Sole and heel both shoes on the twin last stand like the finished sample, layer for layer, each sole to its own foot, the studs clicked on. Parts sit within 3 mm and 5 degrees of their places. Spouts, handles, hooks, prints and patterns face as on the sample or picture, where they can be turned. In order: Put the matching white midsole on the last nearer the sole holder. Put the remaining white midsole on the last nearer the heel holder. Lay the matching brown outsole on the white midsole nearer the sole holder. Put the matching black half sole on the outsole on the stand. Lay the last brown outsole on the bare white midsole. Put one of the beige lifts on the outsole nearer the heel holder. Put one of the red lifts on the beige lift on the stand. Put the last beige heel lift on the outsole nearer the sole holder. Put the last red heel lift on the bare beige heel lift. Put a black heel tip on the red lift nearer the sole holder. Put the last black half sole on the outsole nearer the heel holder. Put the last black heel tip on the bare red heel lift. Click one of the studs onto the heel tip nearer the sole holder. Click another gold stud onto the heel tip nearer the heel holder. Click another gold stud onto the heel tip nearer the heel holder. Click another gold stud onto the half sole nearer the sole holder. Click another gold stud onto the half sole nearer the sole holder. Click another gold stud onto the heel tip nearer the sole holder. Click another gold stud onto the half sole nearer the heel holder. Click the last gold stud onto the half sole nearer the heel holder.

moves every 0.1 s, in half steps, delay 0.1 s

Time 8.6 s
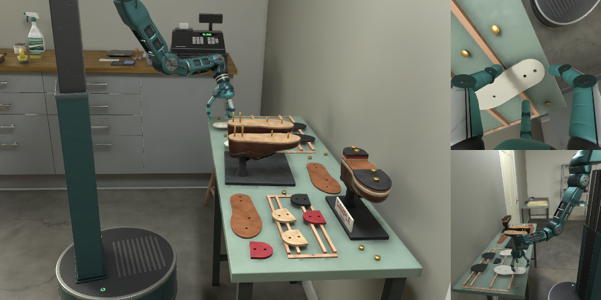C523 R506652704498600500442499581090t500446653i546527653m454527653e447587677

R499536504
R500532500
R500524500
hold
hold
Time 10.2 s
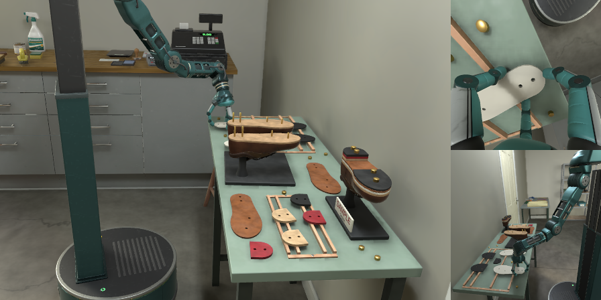C523 R506660705497600500443498582072t500453652i535520652m461522652e449585679

R500476500t500518496m520487494
R500470500i486491496m520487494
R500468500i486491496m520486494
R500470500i486491496m520486494
R500476500i486491496m520486494
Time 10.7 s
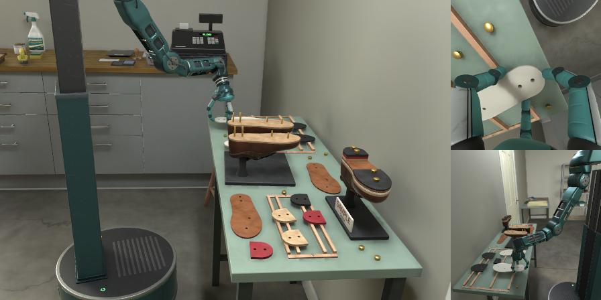C523 R506654705497600500443498582071t500453652i535520651m461522652e447586678

R500486500i486491496m519485494
Ri486491496m519485494
Ri487491496m519485494
Ri487491496m519484494
R500496498i487491497m519484494
R501482492i487491497m519484494
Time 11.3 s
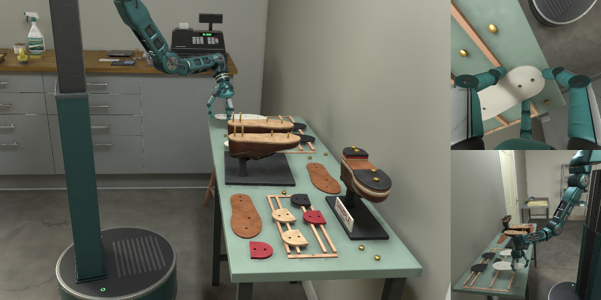C523 R506651705497600500443498582071t500453652i535520651m461522652e447586677

R505466483500502498500i487490497m518483494
R508450463i487490496m518483494
R512440443500502500500i487490496m518483494
R514436429i487490496m518483494
R517436424500502500500i487490496m518482494
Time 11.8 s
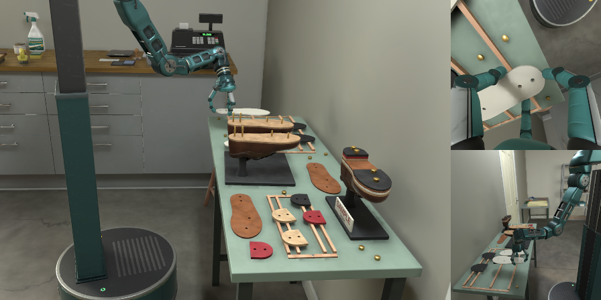C523 R507642700498600500443499582071t500454652i535520652m461522652e446589673

R516438419i487490496m518482493
R516440416i487490497m518482494
R516444416498500498500i488490497m518482494
R517448414498502498500i488490497m517482494
R515450411t500519496i488490497m517482494
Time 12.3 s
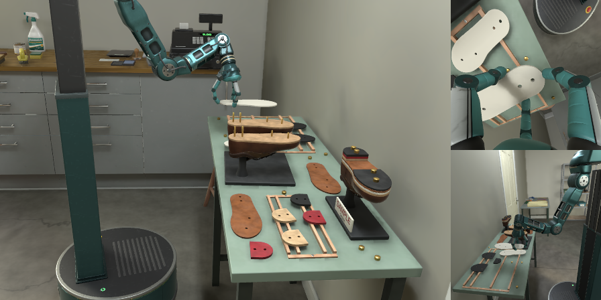C523 R512625676498600501444499583071t500453652i535520652m461522652e447590664

R515452409500502500500i488490497m517481494
R516456407i488490497m517481494
R514462407500502498500i489491497m517481494
R514468405i489491497m517481494
R513474401498504500500i489491497m517481494
